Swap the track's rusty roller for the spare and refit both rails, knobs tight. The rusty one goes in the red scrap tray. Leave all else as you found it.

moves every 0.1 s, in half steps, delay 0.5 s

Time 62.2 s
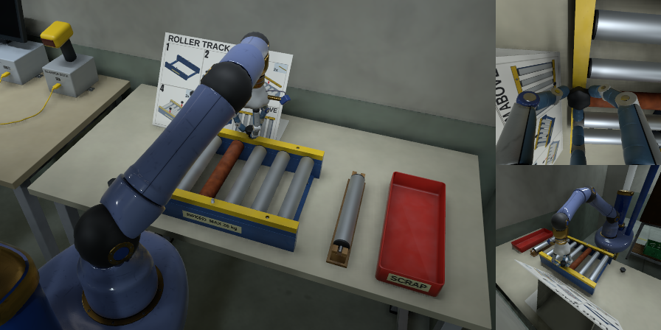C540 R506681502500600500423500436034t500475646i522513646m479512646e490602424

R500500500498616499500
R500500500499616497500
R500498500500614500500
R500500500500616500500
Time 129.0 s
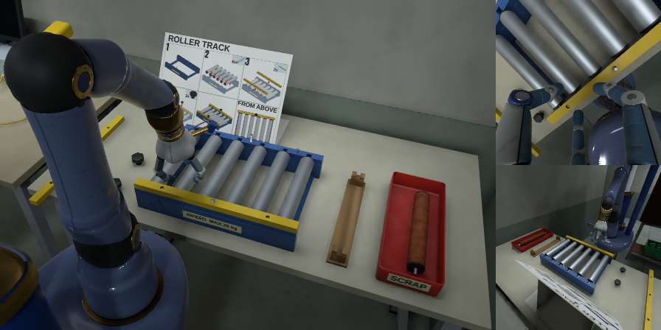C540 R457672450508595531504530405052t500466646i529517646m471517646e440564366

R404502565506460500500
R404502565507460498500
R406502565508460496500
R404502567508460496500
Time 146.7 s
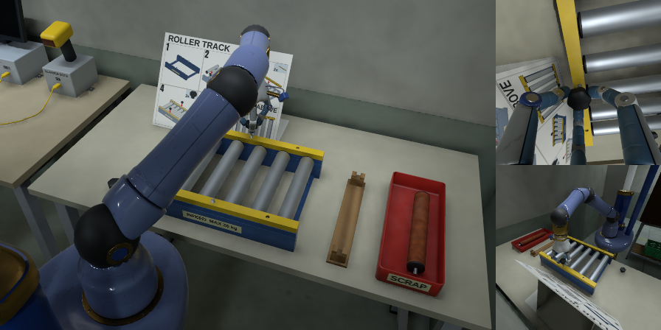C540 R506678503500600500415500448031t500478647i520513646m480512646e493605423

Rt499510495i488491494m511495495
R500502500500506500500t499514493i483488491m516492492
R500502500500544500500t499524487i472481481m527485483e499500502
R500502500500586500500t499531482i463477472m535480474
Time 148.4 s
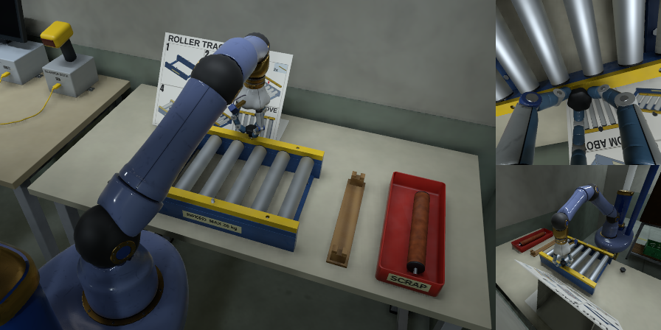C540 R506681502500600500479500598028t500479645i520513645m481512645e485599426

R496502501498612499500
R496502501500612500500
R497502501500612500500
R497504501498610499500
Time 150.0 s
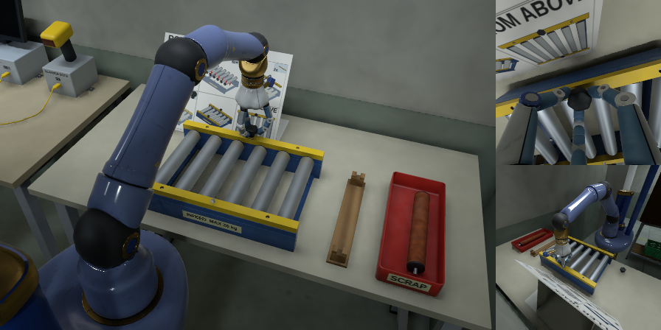C540 R505681503500600500531500405030t500478646i521513646m481513646e468596434

R500498500502382501500t500494501
R500498500501384503500t500497501
R501498498499384502500
R500498500500386500500
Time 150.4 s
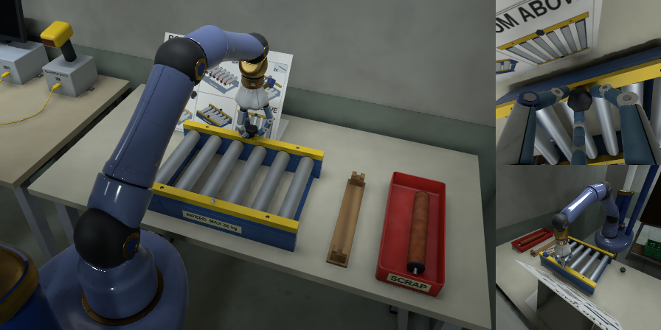C540 R505681503500600500564500423038t500474645i524515646m478514646e470596434

R500498500500384500500e527504488
R500500500499384502500
R501500498501384503500
R500498500501386503500
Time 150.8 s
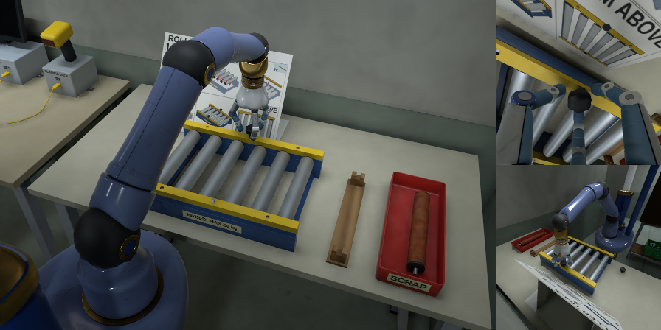C540 R505681502500600500599500485045t500469646i527516646m474515646e474596431

R500498500500384500500
R500500500500384500500
R500500500499384502500
R501498498499386502500
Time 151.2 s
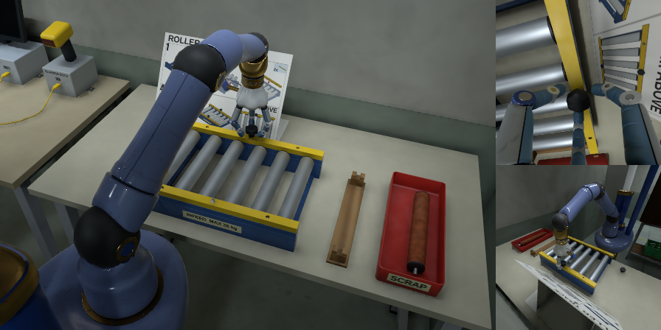C540 R505681503500600500577500564045t500470647i527516646m474516646e479597429

R500498500500386500500e525512489
R500498500502384501500
R500500500501384503500
R500500500500384500500
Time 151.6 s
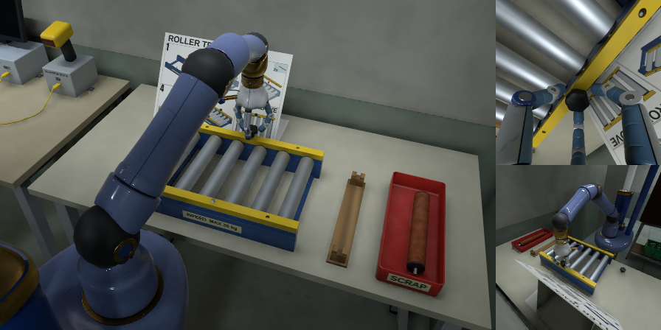C540 R505681502500600500494500600045t500470647i527516646m474516646e483598427

R500498500500386500500
R500498500500384500500
R500500500500384500500
R501500498500384500500e522518491
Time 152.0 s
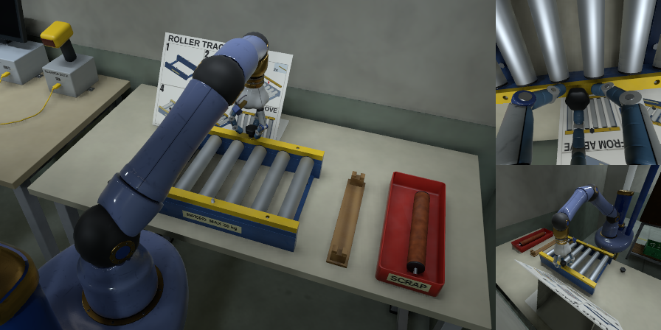C540 R505681502500600500429500570045t500470647i527516646m474516646e488601425

R501498498502386501500t500503500i498499500m501499500
R501498498502386501500t500505500i496498500m503498500
R500500500500388500500
R500500500500412500500t500505500i496498500m503498500
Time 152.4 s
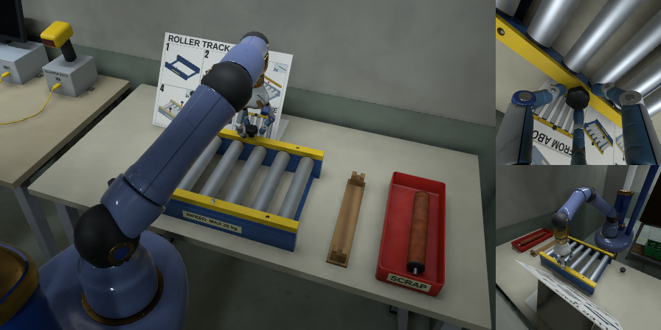C540 R505681502500600500400500494045t500470647i527516646m474516646e491603424

R500500500500442500500t500505500i496498500m503498500
R500498500500470500500t500505500i496498500m503498500
Rt500499500i496497501m503498501
Ri500499500m503498500
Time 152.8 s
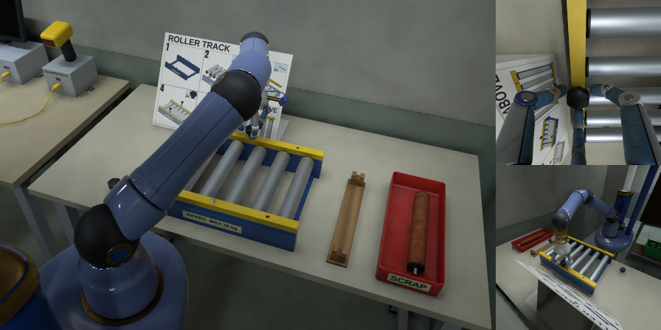C540 R506681502500600500443500418038t500474647i523514646m477514646e495607422

R498500499t500513494i486491493m514492493
R500500500500508500500t500525488i474484483m525485484
R500500500500546500500t500526487i472484481m527485482
R500500500500588500500i471484481e491490501
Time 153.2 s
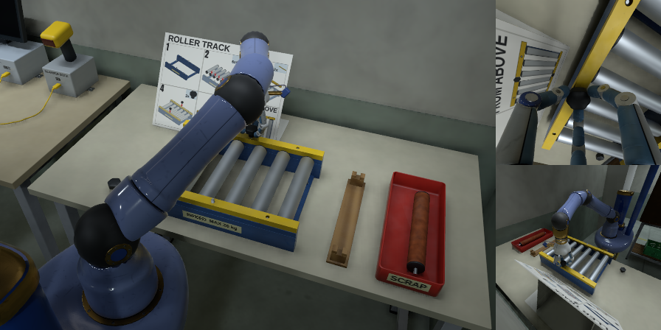C540 R506680502500600500460500408033t500476647i521513647m479513647e496608422

R498500499500612500500t500526487i470483480m528483481
R498500499500616500500t500528485i467481476m531481478
R498500499500616500500t500531482i464479472m534480474
R498500499500616500500i463479471m534480473
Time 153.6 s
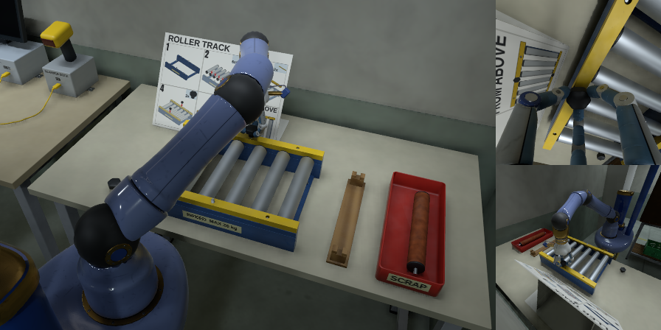C540 R506681502500600500442500419029t500478646i520511646m481511645e496607423

R498500499498616499500t500532481e485490506
R498500499498616499500
R498500499500616500500
R498500499500616500500
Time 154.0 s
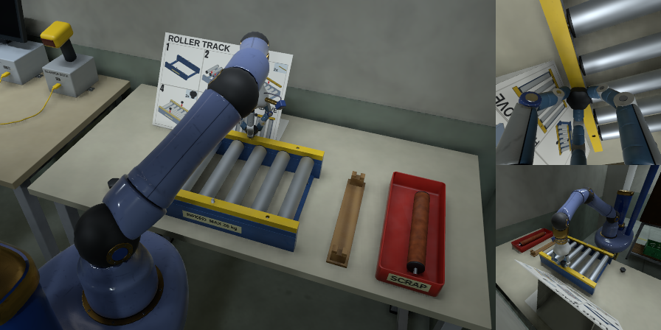C540 R506681502500600500401500489028t500478646i519512646m481511645e492604423

R498500499500616500500
R498500499500614500500
R498500499500614500500
R498500499500616500500
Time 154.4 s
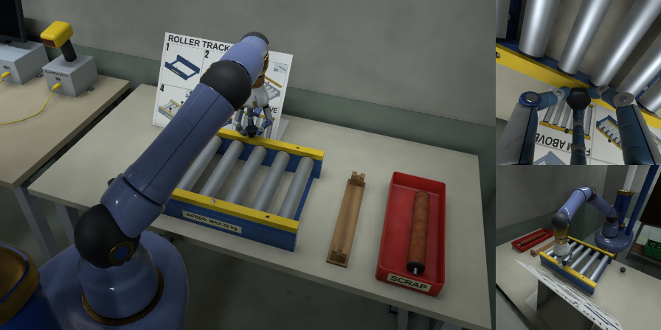C540 R506681502501600500419501558028t500478646i519512646m481511645e489601425

R497500501500616500500e482494509
R498500499500616500500
R498500499498614499500
R497500501498616499500t500531482i464478472m535481473
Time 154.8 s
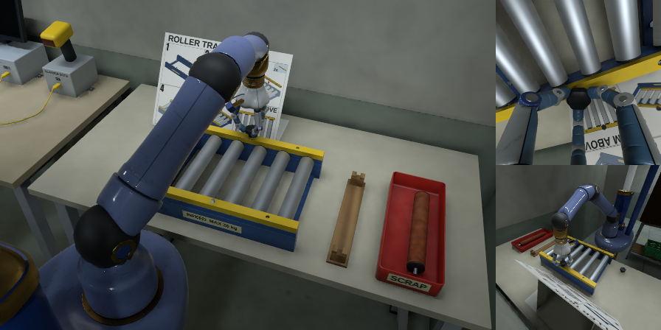C540 R506681502500600500488500599028t500478646i519512646m481511645e484598427

R498500499500616500500
R500500500501616498500
R500502500498616499500
R500502500498616499500e484500509
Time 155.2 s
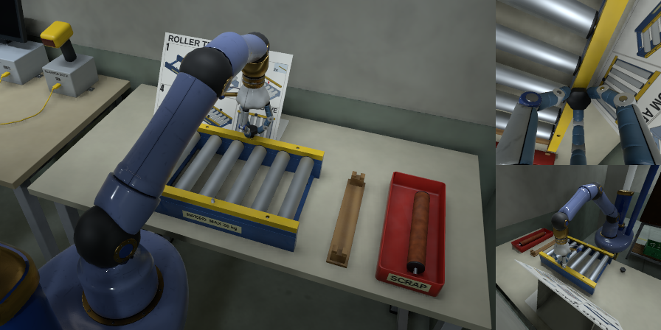C540 R506681502500600500566500576028t500479646i519512646m481511645e480597428

R500502500499614497500
R500502500499616497500
R500502500501616498500
R501502498500610500500t500524488i471483481m528484482
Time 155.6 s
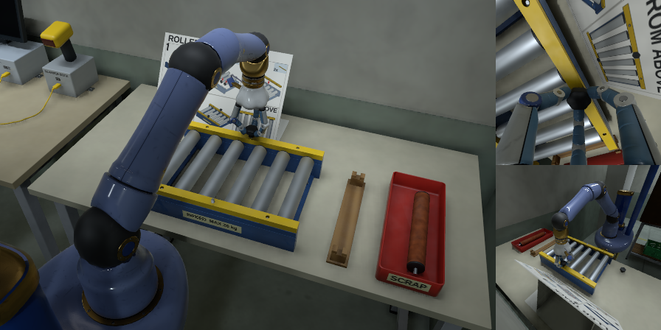C540 R505681502500600500600500491028t500479646i519512646m481512645e475596431

R501502498498588499500t500509497i489493496m511494496
R501502498498560499500t500499500i500501500m500501500
R501502498500532500500i501501500m499501500
R501502498500504500500t500499499m498501499
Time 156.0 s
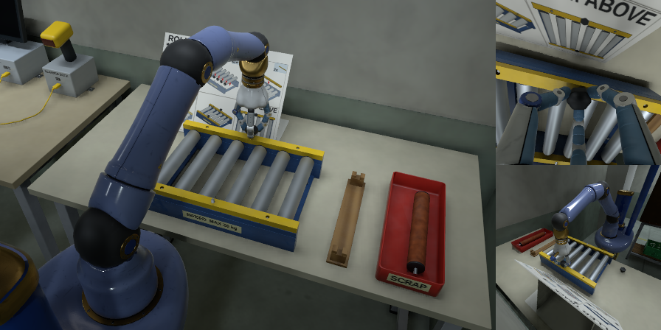C540 R505681502500600500568500427028t500479646i519512646m482512645e471595433

R501502498500454500500t500499500i501501500m498501500
R500502500500410500500t500495500i503503500m495502500
R500500500500388500500t500494500i505503500m495502501e525502487
R500498500500384500500t500494500i504502500
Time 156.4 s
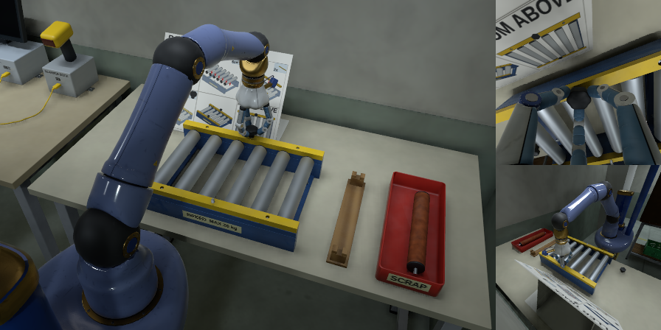C540 R505681502500600500527501404033t500476646i522513646m480513646e468595434

R500498500499384502500t500497500
R500500500499384502500i501500500
R500500500501384503500t500501500m499500500
R501500498501384503500
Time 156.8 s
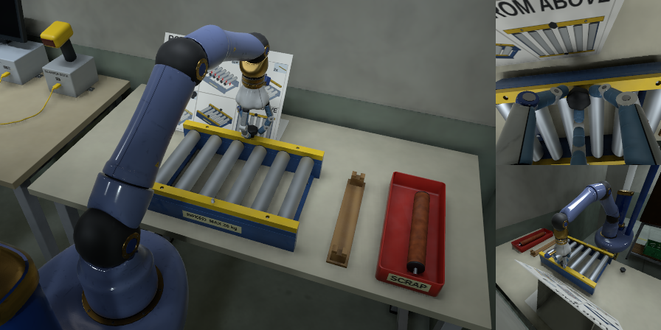C540 R505681502500600500578500438042t500471646i525515646m476515646e471595433

R500500500500386500500
R500500500500384500500
R500500500499384502500e527508488
R500500500499386502500
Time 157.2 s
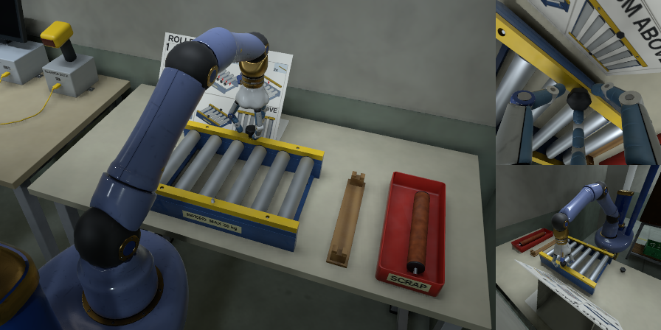C540 R505681502500600500600500507045t500469646i526516646m475515646e475596431

R502498501502386501500
R500498500502386501500
R500500500499384502500
R500500500499384502500
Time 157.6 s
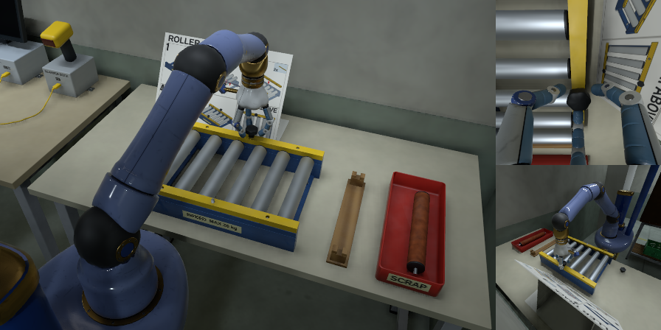C540 R505681502500600500562500579044t500470646i526516646m474515646e480597429

R500500500500386500500e525514489
R500500500502386501500
R500500500500384500500
R498498499500384500500
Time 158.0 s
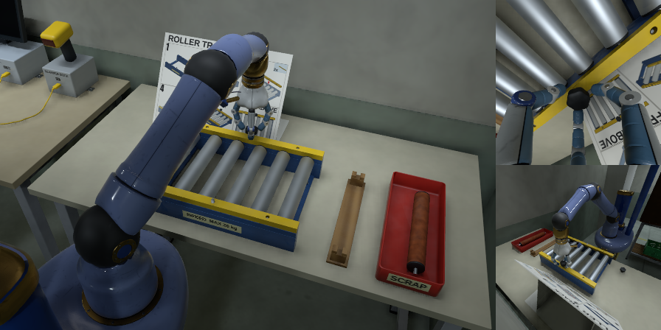C540 R506681502500600500484500599044t500470646i526516646m474515646e484599427

R500500500500386500500
R500500500502386501500
R500500500501384503500
R500498500500384500500t500502500i498498500m502499500e522520493
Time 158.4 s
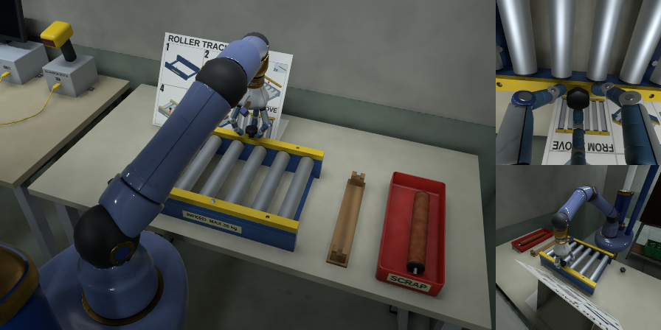C540 R506681502500600500411500545044t500470646i526516646m474515646e489602425

R500500500500386500500t500504500i496497500m504498500
R500500500500390500500t500504500
R501500498500412500500t500504500i496498500m504498500
R500500500502438501500t500504500i496498500m504498500
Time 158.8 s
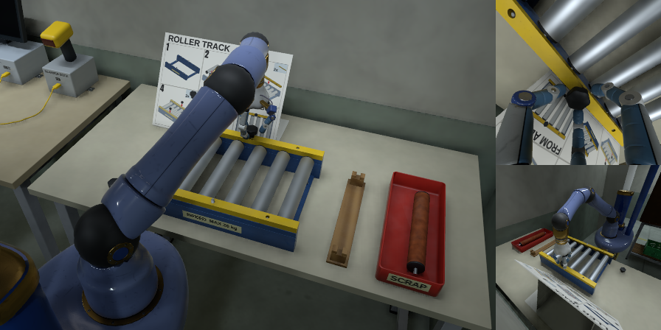C540 R505681502500600500404500474044t500470646i526516646m474515646e493604423

R500500500502470501500t500504500i496498500m504498500
R500500500500490500500t500499500i499499500m504498500
Rt500505498i493495497m507496497
Rt500518492i478487488m522488488
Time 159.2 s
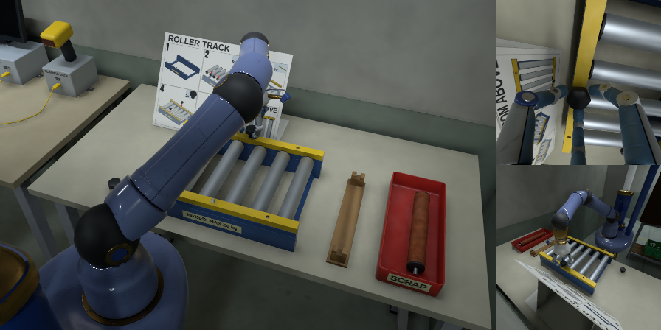C540 R506681502500600500448500415036t500474646i523513646m478513646e496608423

R500500500500508500500t500524488i471483481m528484481
R500498500500546500500i473483482m527485482
R500498500500588500500
R500498500500612500500t500523488i471483481m527483481e486484504
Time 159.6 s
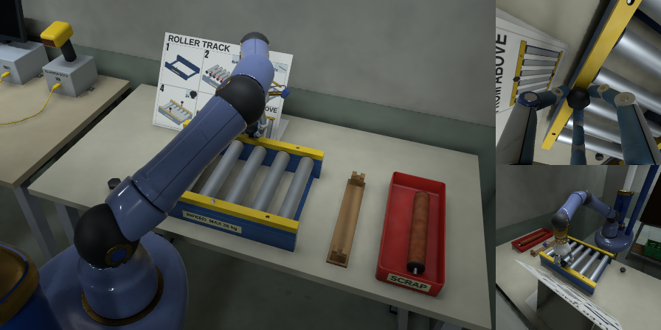C540 R506681502500600500460500408031t500476646i521513647m480511646e497608422

R500498500500616500500t500526486i468481477m530481478
R500498500498616499500t500529483i465479473m533480474
R498498499498616499500t500530482i464478471m535479472
R498498499500616500500e484486505
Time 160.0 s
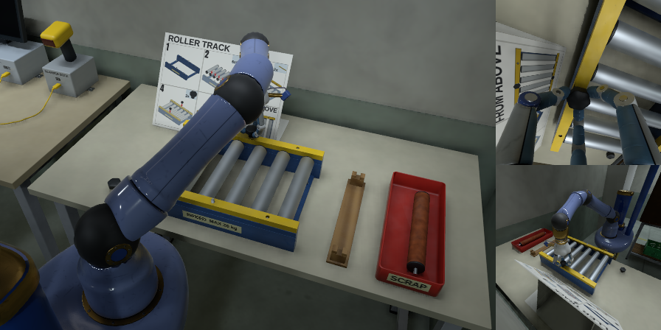C540 R506681502500600500434500425029t500478646i520512646m482511646e495607423

R499498497500616500500m534479473
R499498497498616499500
R498498499498616499500
R498500499500616500500
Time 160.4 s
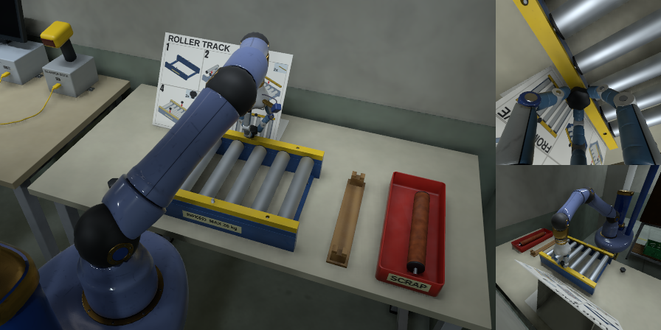C540 R506681502500600500400500509028t500478645i520512646m482511645e491603424

R498500499500614500500e484488505
R498500499498616499500
R498500499498616499500
R496500499498616499500
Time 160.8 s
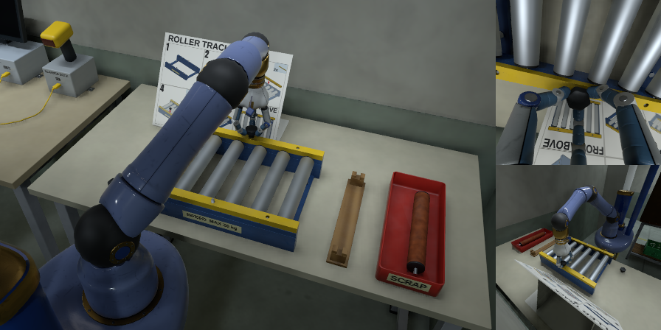C540 R506681502500600500433500574028t500478645i519512646m482511645e487601426

R496500499500614500500
R498500499500616500500
R498500499498616499500e483496507
R498500499498614499500
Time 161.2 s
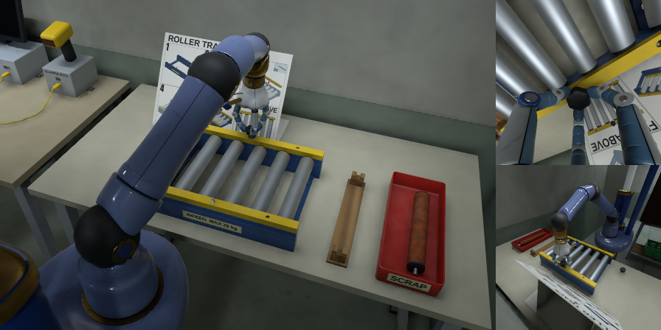C540 R506681502500600500510500600028t500478645i519512646m482511645e483598427

R498500499499616497500
R498500499499616497500
R498500499500616500500
R498500499500616500500
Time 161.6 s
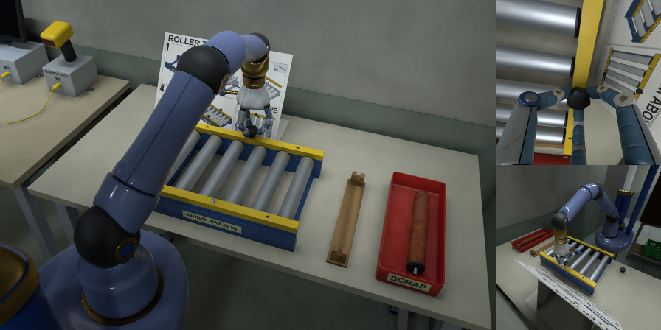C540 R506681502500600500580500560028t500478645i519512646m482511645e479597429

R498500499498614499500
R498500499498614499500
R500500500499610497500t500523488i471482481m527482481e485500508
R500500500501588498500t500508497i489493496m510493496
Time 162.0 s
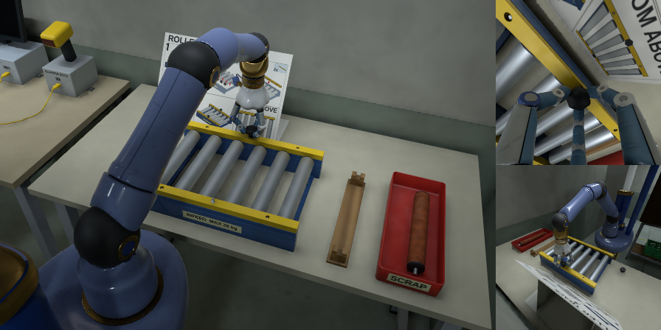C540 R506681502500600500598500481028t500478645i519512646m482511645e474596431

R500500500500562500500t500499500i500500501m500501500
R500500500500532500500t500499500i501501500m499501500
R500502500498502499500t500499499i501501499m499501499
R500502500500454500500t500498499i501501499m498500499
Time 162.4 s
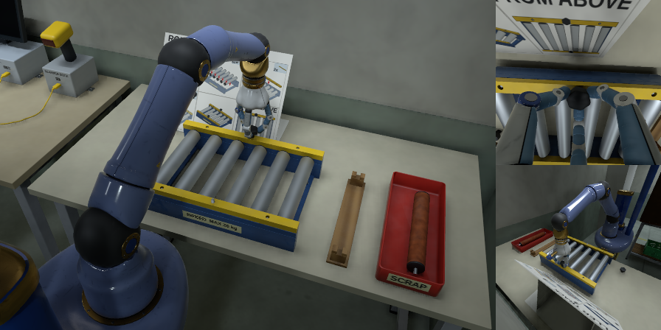C540 R506681502500600500553500415028t500478645i520512646m482511645e470595433

R500500500499410502500t500496500i503502500m495502500
R500500500499388502500t500494501i505502500m494503501
R500500500500386500500t500496501i504502500
R500500500502384501500t500498501i502501500m497501501
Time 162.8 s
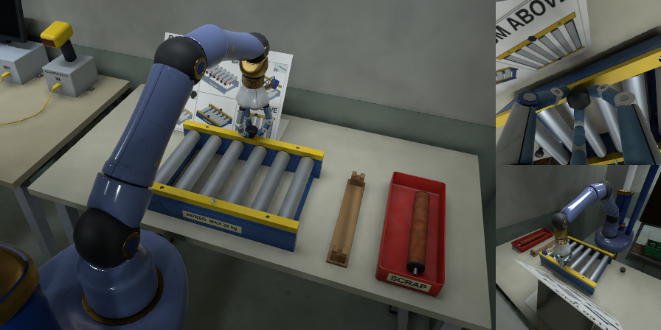C540 R505681502500600500532500405033t500475645i522513646m480513646e469595434

R501498498501384503500
R501498498499384502500
R500500500500384500500
R500500500502386501500e527506488
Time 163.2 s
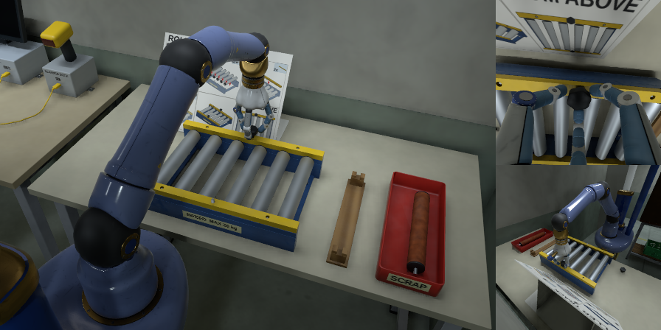C540 R505681502500600499585499447043t500470646i526515646m475515646e472596432

R502500501501386503500
R502500501499386502500
R500500500500384500500
R498498499500384500500
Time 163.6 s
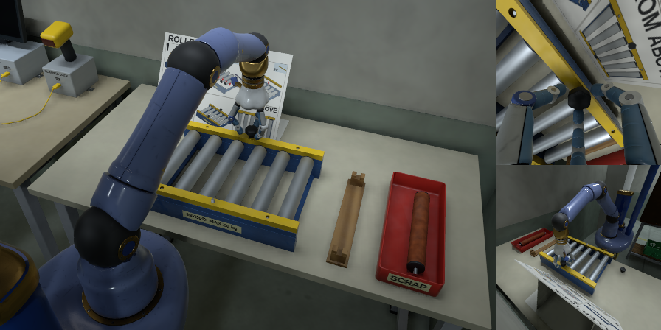C540 R505681502501600500596500527044t500470646i526515646m474515647e476596430

R500498500499384502500
R500500500499386502500
R500500500499384502500e527514488
R500498500502384501500
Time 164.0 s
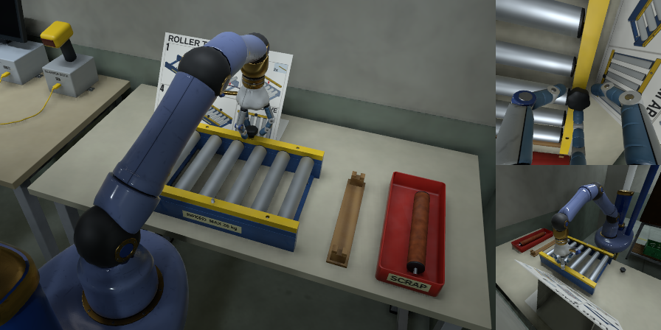C540 R506681502501600500535500594044t500470646i526515646m474515647e481597428

R500500500502384501500
R500500500500384500500
R500500500500386500500
R500500500500384500500
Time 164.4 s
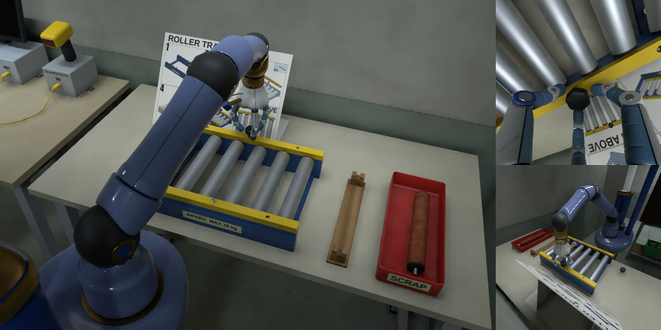C540 R505681502500600500454500589044t500470646i526515646m474515647e486600426

R498500499500384500500
R500500500500384500500e524520491
R500500500501386503500t500503500i498499500m503498500
R501500498501386503500t500505500i497498500m505497500
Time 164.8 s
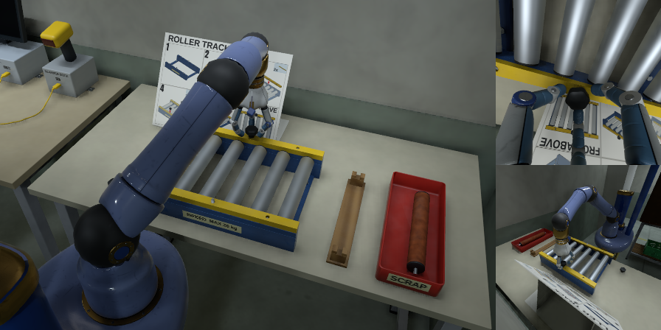C540 R506681502500600500407500536044t500470646i526515646m474515647e490602425

R500498500500390500500i497498500
R500500500500414500500t500505500i497498500m505497500
R500500500500440500500t500505500i497498500m505497500
R500500500502468501500t500499500i497498500m505497500
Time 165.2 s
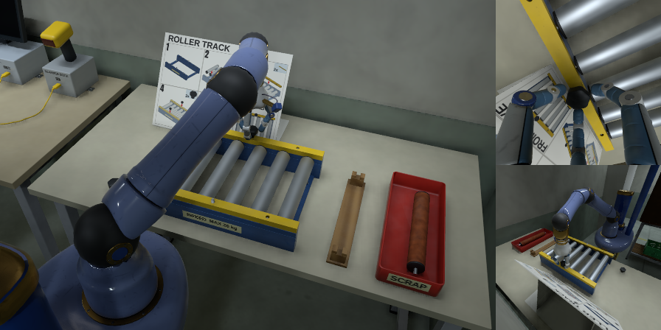C540 R505681502500600500411500454044t500470646i526515646m474515647e494606423

Rt500499500i497498501m501500500
R500500500500500500500t500507498i494496498m508496497
Rt500520492i479488489m523488487
R500500500500508500500t500526488i472484482m531484480
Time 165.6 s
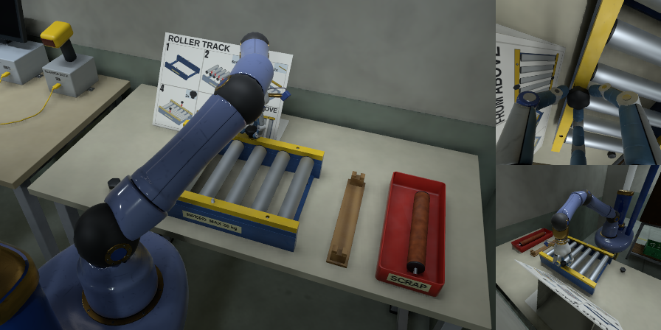C540 R506681502500600500459500409033t500476647i522513646m479511647e497608423

R501500498500546500500t500523488i472484482m530484480
R501500498500588500500e491490501
R501500498498612499500t500525486i469483479m532482477
R499500497498618499500t500528484i466481475m535480473
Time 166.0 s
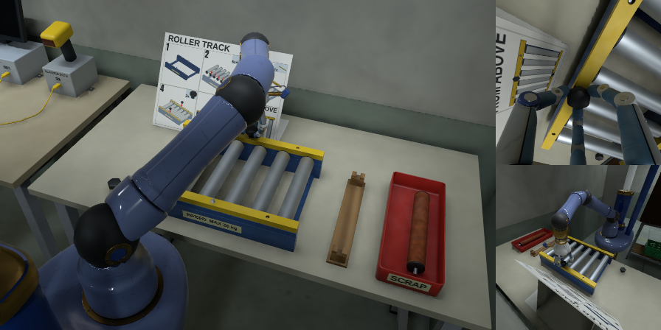C540 R505681502500600500460500409029t500478646i521512646m481510647e497608422

R499500497498618499500t500531481i463479471m537479469
R499500497500618500500
R499500497498616499500e484486505
R497498497498618499500t500530482i464479472
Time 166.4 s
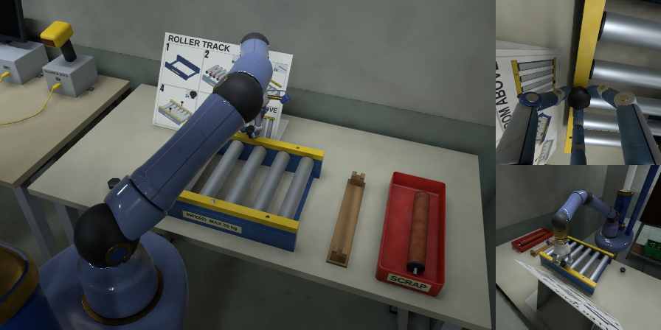C540 R506681503500600500420500440028t500478646i520512646m481510646e495606423

R497500497498618499500
R496500499500618500500
R496500499500618500500
R496500499500618500500
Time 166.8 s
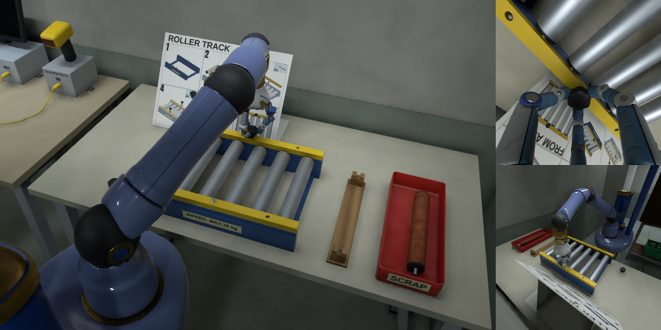C540 R506681502500600500402500519028t500479646i520512646m481510646e491603424

R496500499498616499500e482494509
R496500499498618499500
R496500501500618500500
R496500501500618500500
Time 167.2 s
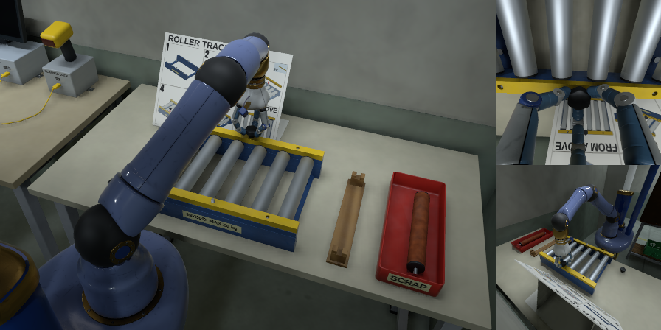C540 R506681502500600500458500591028t500479646i520512646m481510646e487600426

R496500501500616500500
R497500501500616500500
R497500501500616500500i463480472m538480470
R497500501500618500500
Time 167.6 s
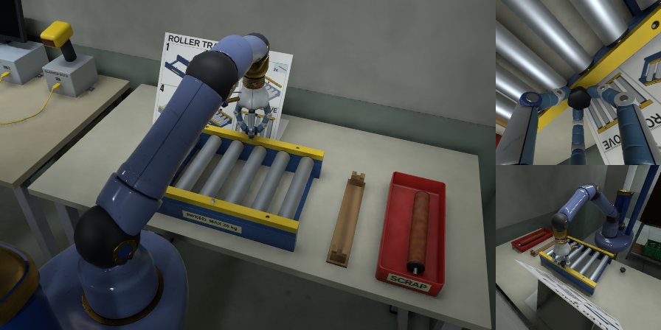C540 R506681502500600500539500592028t500479646i520512646m481510646e482598427

R497500501498616499500e482498509
R499500502498616499500
R499500502499616497500
R500500500501616498500
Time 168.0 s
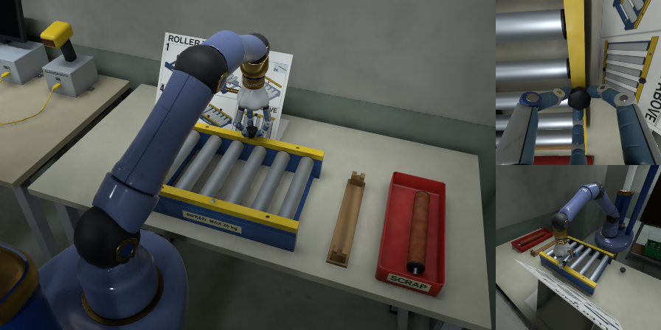C540 R506681502500600500591500542028t500479646i520512646m482510646e477596430

R500502500501616498500
R502500501500610500500t500523487i471484481m530484479
R502500501498588499500t500508497i489494496m511494495
R501500498498560499500t500499500i500501500m500500501
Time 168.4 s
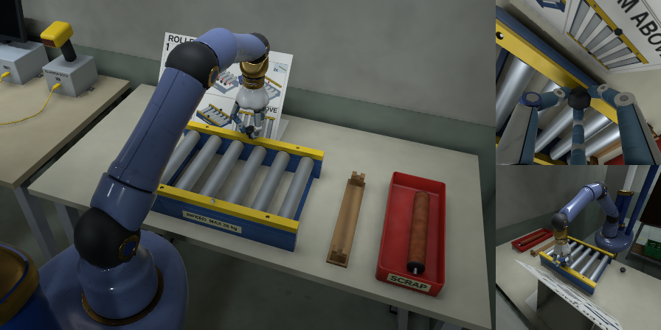C540 R505681502500600500592500461028t500479646i520512646m482511646e473596432

R501502498500532500500t500499500i501501500m499501500
R501502498500504500500t500499500i501501500m499501500
R501502498500454500500t500499499i501502499m498501499
R500500500500410500500t500495500i504503500m494504500e523500489
